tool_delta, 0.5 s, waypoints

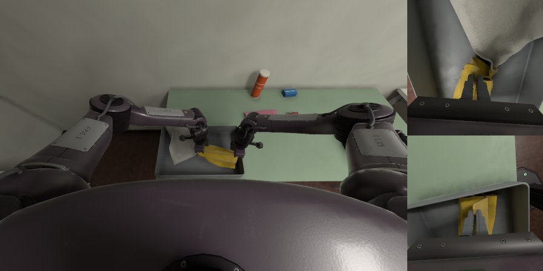R 185 735 275, 3 100 0, -12 0 -99, 4. L -14 741 301, 4 100 -1, 8 0 100, 7. Base. Head 0 62. Camera 851, 0 89 47, 100 0 0

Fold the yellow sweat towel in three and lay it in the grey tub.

R499495505500500500502 L500506511501501500499 B500500500
